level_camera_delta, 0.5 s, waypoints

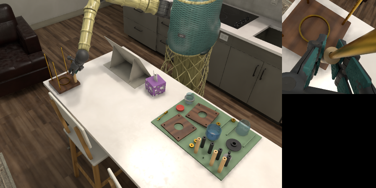R -503 1121 1474, -49 81 32, 55 0 84, 20. Base. Camera 1250, 0 67 74, 100 -1 0

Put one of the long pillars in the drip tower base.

R500504500500500500519 B500500500
